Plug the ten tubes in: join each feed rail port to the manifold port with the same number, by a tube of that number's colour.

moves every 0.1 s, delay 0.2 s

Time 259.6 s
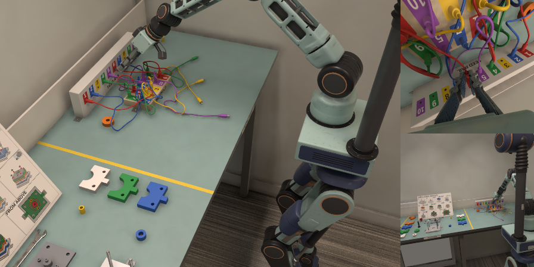C543 R426734589435576503466474410010e539637552

R495499502
R495499502
R495499503
hold
R495499502
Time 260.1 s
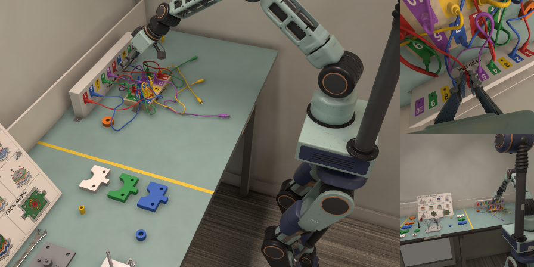C543 R425734589435576503466474409010e538638552

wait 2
R490498504501501503500
R486497506
R484496508502501503500
R482495508502501504500
R482496508502502505500
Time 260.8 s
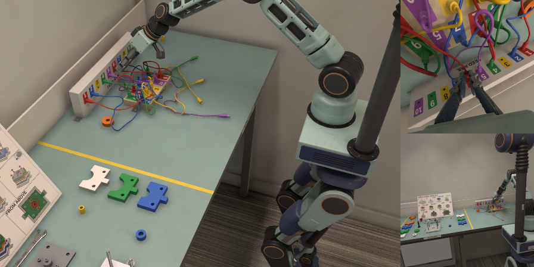C543 R425735589435576502466474410010e537639552

hold
R485498506
R485499506
hold
R485500506
hold
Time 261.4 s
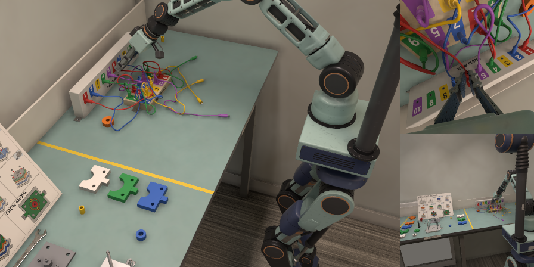C543 R424734590434575503466474410010e537640552

R486499506
R490499504501501502500
R495499503501500501500
R498500501501500500500
R501500500500500500500
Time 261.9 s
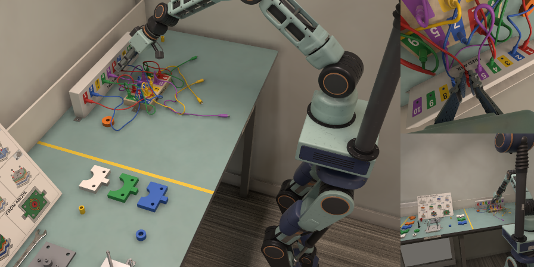C543 R423734590434575503466474409011e537639552

hold
R501500500
hold
hold
R502500500500500499511
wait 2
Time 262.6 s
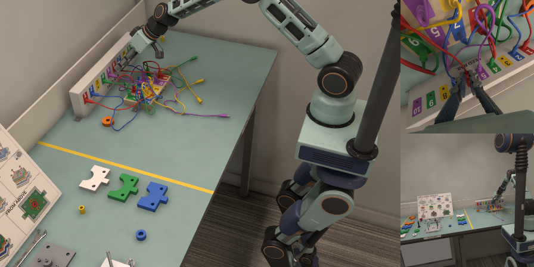C543 R423734590434575503467474409011e537639552

hold
R502497499
R506492499
R513484500502498499500
R520476501507493497500
